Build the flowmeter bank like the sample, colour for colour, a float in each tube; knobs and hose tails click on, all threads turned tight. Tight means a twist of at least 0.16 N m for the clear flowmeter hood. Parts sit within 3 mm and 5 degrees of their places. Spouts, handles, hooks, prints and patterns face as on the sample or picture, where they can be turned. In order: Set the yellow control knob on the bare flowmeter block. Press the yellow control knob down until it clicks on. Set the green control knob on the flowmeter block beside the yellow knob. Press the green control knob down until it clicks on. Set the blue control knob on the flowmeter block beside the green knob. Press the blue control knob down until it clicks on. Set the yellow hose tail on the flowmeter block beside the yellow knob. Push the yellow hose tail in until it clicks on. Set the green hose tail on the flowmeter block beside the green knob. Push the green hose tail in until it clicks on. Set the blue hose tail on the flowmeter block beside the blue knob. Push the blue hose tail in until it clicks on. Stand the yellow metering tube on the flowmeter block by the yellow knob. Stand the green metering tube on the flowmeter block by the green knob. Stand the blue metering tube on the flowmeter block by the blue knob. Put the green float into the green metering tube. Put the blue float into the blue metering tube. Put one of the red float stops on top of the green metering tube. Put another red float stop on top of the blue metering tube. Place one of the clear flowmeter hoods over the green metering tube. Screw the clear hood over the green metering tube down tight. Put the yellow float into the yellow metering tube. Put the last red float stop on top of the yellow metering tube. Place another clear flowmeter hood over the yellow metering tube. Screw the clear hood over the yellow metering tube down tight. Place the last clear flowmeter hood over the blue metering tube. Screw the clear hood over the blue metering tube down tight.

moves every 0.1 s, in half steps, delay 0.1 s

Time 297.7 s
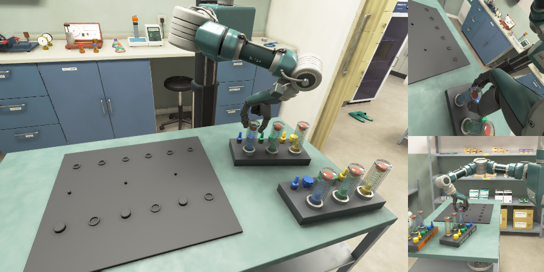C534 R544587396500600500431500572032t515522625i524570626m506568626r490541566l478539560e492522409

R499500503500600500500t501516497i499491498m500494497r500500497l501500497e449506500
R499500503502610499500
R501498504500610500500t503516496i499492498m500493497r500500497l501500497
R499498504500610500500t504518496i499491498m500492497r500500497l501501497e411504511
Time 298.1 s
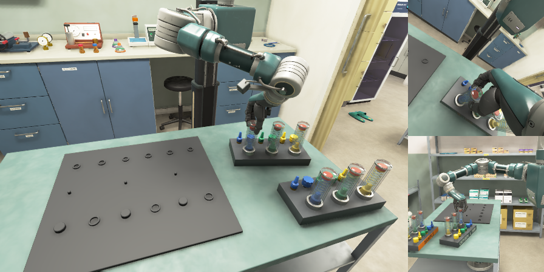C534 R544588396500600500495500600029t513524624i524567625m506568625r490540563l479539557e482523409

R499498504499612498500t504520495i498490498m500491497r500500497
R499498504499612498500t505522494i498489497m500490496r500500497l500500498e403492525
R499498504499612498500r500500497l500500498
R499498504499612498500l500500498e411480537
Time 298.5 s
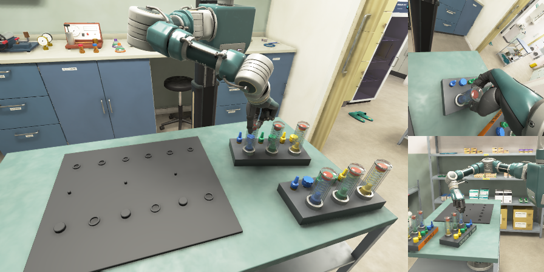C534 R544588396499600500568501574028t513524624i524567626m506567625r490540560l479539554e463523413

R499498504499608498500r500501498l500501498
R502498506499594498500
R502498506499578498500e468464524
R502498506498570501500t506521494r499501499l500501499
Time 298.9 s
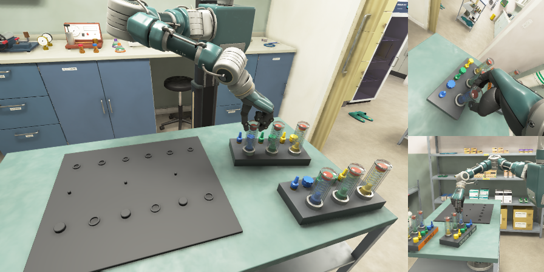C534 R544588396500600500599500510028t513524624i524567626m507568625r490541557l479540552e448518420

R502498506498566501500
R501498508500562500500e494482508
R501498508500560500500r500501499l500501500e486514503
R503498508498562501500e492532496
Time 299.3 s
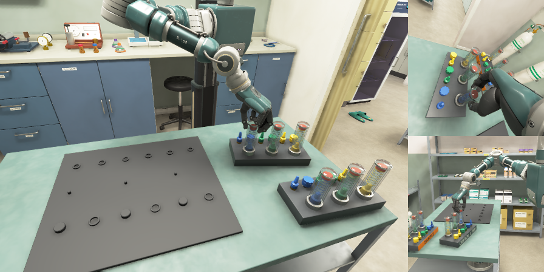C534 R544588396500600501593501464028t514525624i524568626m507568625r490542557l478541551e446510423

R503498508498572501500e499550490
R503498508498582501500e515552482
R502498506498594501500e537534473
R504498505498604501500
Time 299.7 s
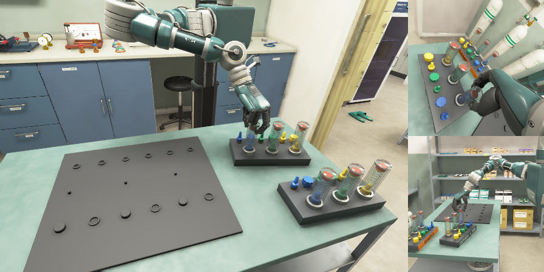C534 R544588396500600501562501421028t514525624i524568626m507568625r490543556l478542551e446519421

R504498505498610501500e590496461
R504498505499610503500t506521494i498487496m499490497
R504498505499610503500e612488470
R504498505501612502500
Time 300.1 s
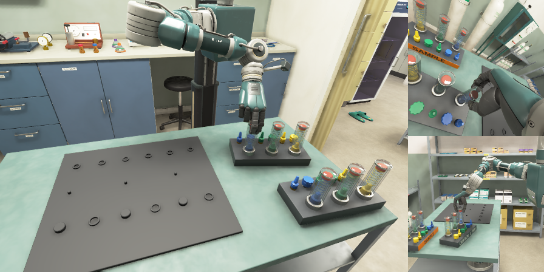C534 R544588396500600501489501401028t515525624i524568625m506568625r490543556l478542551e463520413

R504498505501612502500e601482487
R504498505501610502500e601462498
R504498505499604503500e586454505
R503498503501594502500e568462508
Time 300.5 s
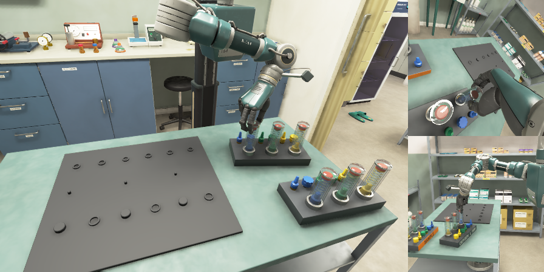C534 R544588396501600501421501439028t516525624i524568625m506567625r490543556l478542551e484516410

R503498503501566502500
R503498503501530502500
hold
R503498501500500500500
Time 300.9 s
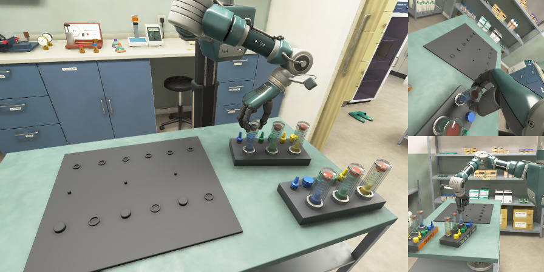C534 R544588396500600501404500473028t517525624i524568625m506567625r490543556l478542551e493511411

Rt503520494m500492497
R503498503500498500500t501510498i499494499m500496499
R503498503500496500500t500499500i500501500m500499500
R503498501500494500500m500501500e501492502
R503498501500494500500t500498500i500501500m500501500
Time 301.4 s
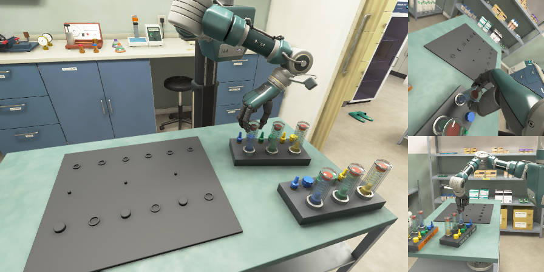C534 R544588396500600501404500472031t516524624i524570626m506569626r490543556l478542551e493511411

R503498503500480500500t500498500i500501500m500502500
R501498502498456501500t500497500i500503500m500503500
R501498502497428499500t500496500i500505499m501506499r500498503l500500502
R501498504500406500500t499497500r500498506l501498505e449480505
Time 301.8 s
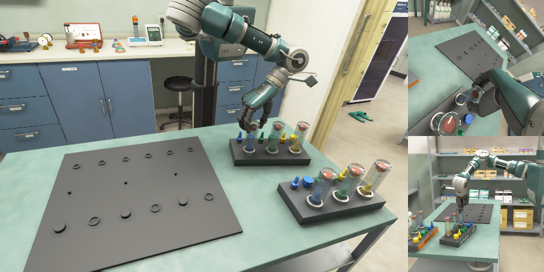C534 R544588396500600500412500452037t516521624i524573626m505572626r490542556l478542551e492509412

R499500504500392500500i500502500r500498506l501497504
R499498504498388501500m500501500r500500502l501498504e419484511
R499498504498390501500r500500502l500500503
R501498504500390500500m500499500r500500502l500500503
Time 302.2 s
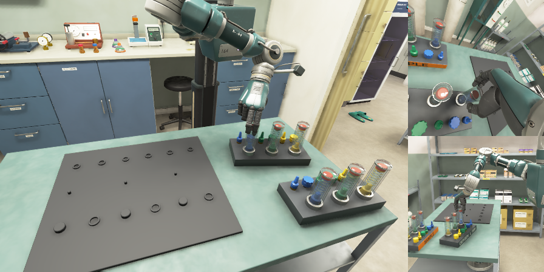C534 R544588396499600500470500405043t515519624i524576625m506576625r490540562l479539556e479506413

R501500502500388500500e381534523
R501500502499388498500r500500502
R499498503499396498500r500500502l500500501
R501498502499408498500e434508529
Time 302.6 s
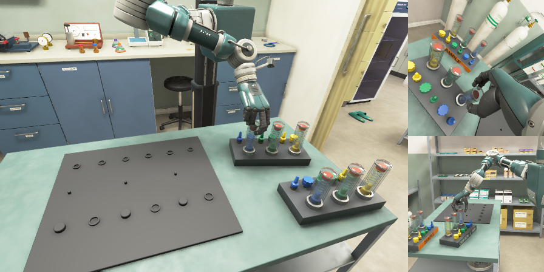C534 R544588397499600500548501412042t515518624i524576625m506575625r490540565l478539559e457510418

R503498501500416500500
R503500501500426500500
R500500500499434498500
R497498499499438498500e484524503
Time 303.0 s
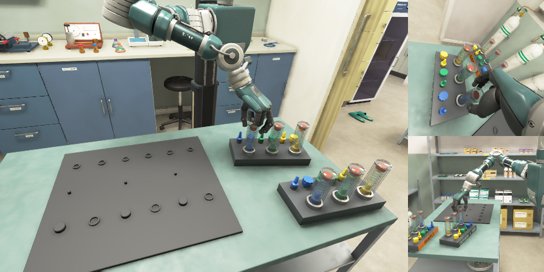C534 R544588397499600500588501452042t515518624i524576625m506575625r490540566l478539560e447510422

R500498500500436500500e486548496
R501500502500432500500e494570489
R501500504500430500500e504574486
R499500503498424501500e516566484
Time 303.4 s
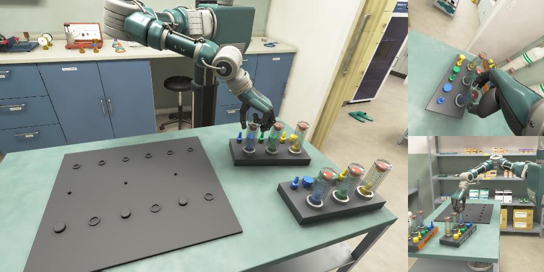C534 R544588396500600500600500497042t515518624i524576625m506575625r490540566l478539560e445519422

R499500504498408501500
R501500504500394500500
R503498503500388500500
R503500503500388500500
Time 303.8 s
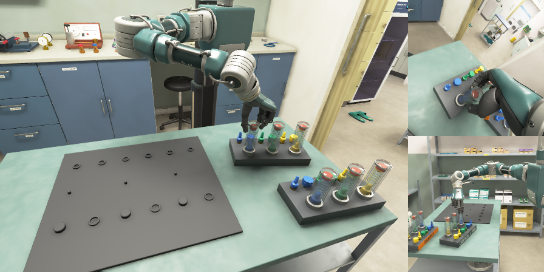C534 R544588396500600500580500560042t515518624i524576625m506575625r490540566l478539560e453529417

R501500504500388500500e599504468
R499500504498386501500e602490476
R499498504498386501500
R501500502499388503500e594488489
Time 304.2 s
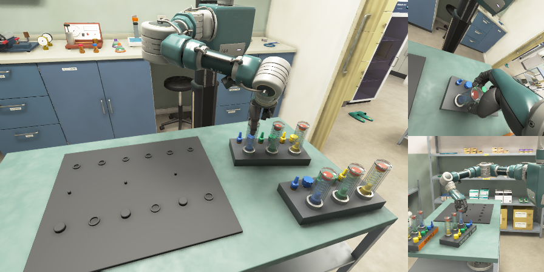C534 R544588396502600500512500599042t515518624i524576625m506575625r490540566l478539560e472530410

R501500502497388503500e587474494
R500498500496390501500e571462499
R501498502496400501500e558452503
R501498502497420503500
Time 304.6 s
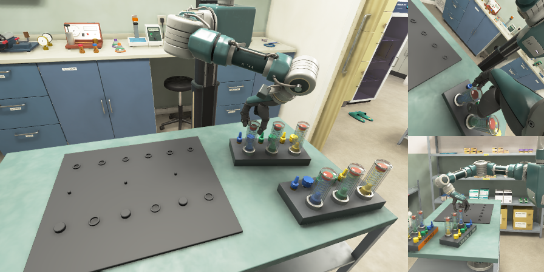C534 R544588396501600501439500579042t515518624i524576625m506575625r490540566l478539560e488526409

R501498502499456503500
hold
hold
R501498502498500501500
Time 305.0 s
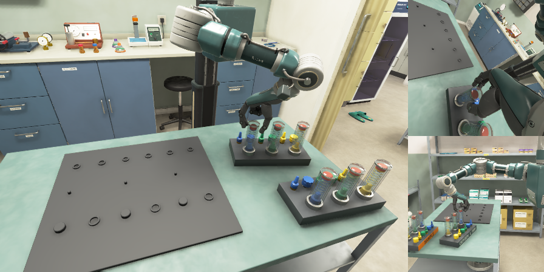C534 R544588396500600501419500559042t515518624i524576625m506575625r490540566l478539560e493522409

Rt500504500i499496500m500497500
R501498504498502501500t500505500i499495500m500496500
R501500504500504500500i500495500m500496500
R499500503500506500500t499504500i500495500m500496500
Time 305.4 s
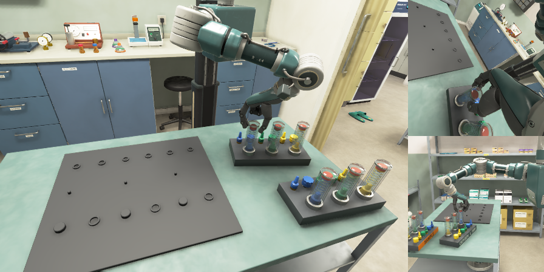C534 R544588396500600500420500560035t516522624i523572625m506572625r490540566l478539560e493521410

R499500503500506500500t499499500i500495500m500496500
R499498503500506500500i500497500m500496501
R501500504500512500500i500500499m500496501
R501500504500532500500t501507499i500497499m500499499e496500499
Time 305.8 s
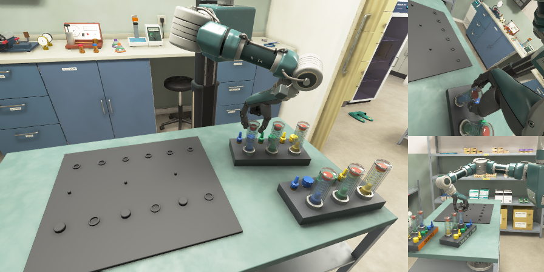C534 R544588396500600501422500563033t514521625i524568626m506568626r490540566l478539560e493522409

R501500502500558500500t502516497i499493498m500496497r500500498l501500498
R501498502499586498500t502521495i499490498m500493496r500500497
R499498503499604498500t503519495i498490498m500492497r500500497l501500497e444514498
R499498503500610500500t504520494i498488497m499491497r500500497
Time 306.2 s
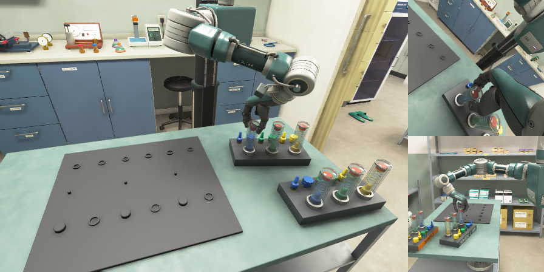C534 R544588396501600500460500592029t513524624i524568625m506568625r490540563l479539558e488523409

R499498504500610500500r500500497l501500498e420500508
R499498504500610500500t505520495r500500497l500500498
R499498504500612500500m500492497r500500497l500500498e403496520
R499498504499612498500
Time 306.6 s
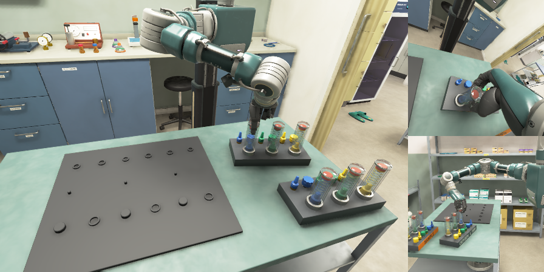C534 R544588396500600500537500593028t513524624i524567625m505567624r490540560l479539555e472524411

R499498504499612498500r500501498l500501498e405488532
R499498504499610498500
R499498504499606498500e431476534
R502498506499592498500t506521494r500501499l500501498
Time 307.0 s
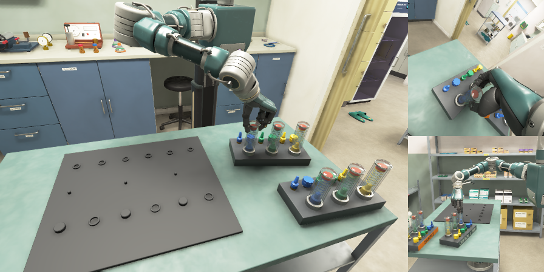C534 R544588396500600500592500538028t513524624i524567625m506567625r490541558l479540553e453521417

R502498506498576501500e475454521
R502498506498568501500
R503498508498564501500r499501499l500501500
R501498508500560500500e499474509
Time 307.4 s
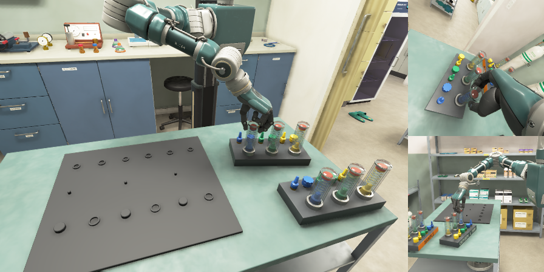C534 R544588396500600500599500483028t514524624i524567625m506567625r490542557l478541551e447513422

R503498508500558500500e492506503
R503498508498562501500e492532496
R503498508499572503500e504542488
R502498506498584501500e519536481
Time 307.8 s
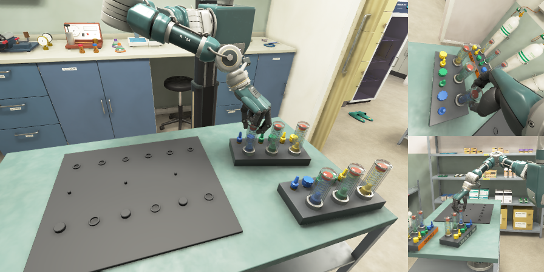C534 R544588396500600501582501442028t513525624i524568625m506568625r490542556l478542551e446512423

R502498506498594501500
R504498505498604501500e579496465
R504498505499610503500
R504498505499610503500e607492466
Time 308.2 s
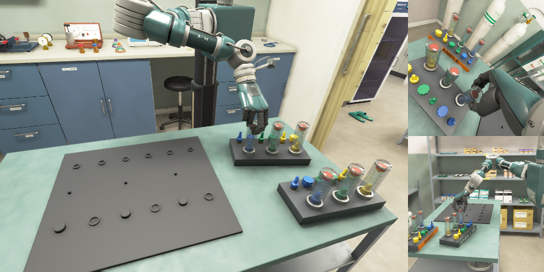C534 R544588396501600501526501403028t514525624i524568625m506568625r490542556l478542551e454516417

R504498505499610503500
R504498505499612503500e602504478
R504498505501612502500e597502486
R504498505501610502500e589486495
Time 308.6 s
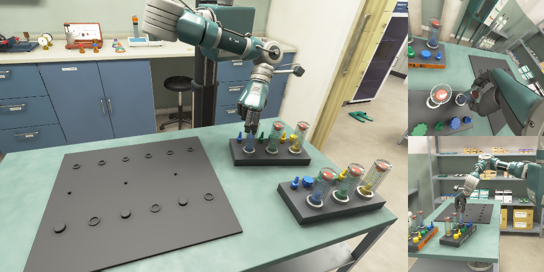C534 R544588396501600500449501414028t514525624i524568625m506568625r490542556l478542551e475516411

R503498503501602502500e579474503
R503498503501592502500e566468507
R503498503501562502500
R503498503501528502500
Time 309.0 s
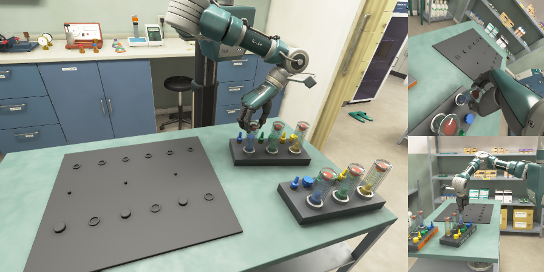C534 R544588396500600500406500467028t514525624i524568625m506568625r490542556l478542551e491512411

Rt505519495i498487497m500491497r500501499
hold
Rt504518496i498488497m500492497
R503498503500498500500t501508499i499494499m500496499
